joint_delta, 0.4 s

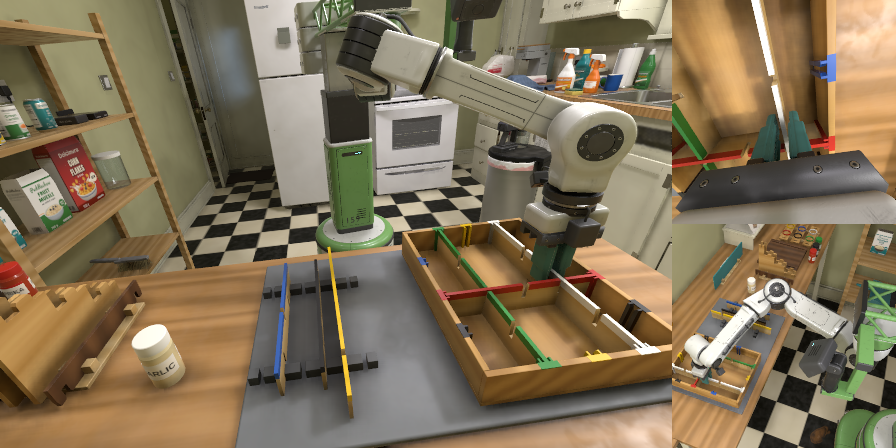R joints 25 102 -113 92 103 -67 68, 910 102 908, 0 0 -100, 11 99 0, 17. Torso joints 388. Base. Camera 1243 -296 1247, -87 14 -47, 20 98 -8

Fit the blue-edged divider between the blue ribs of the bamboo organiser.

R509523527503524468492500
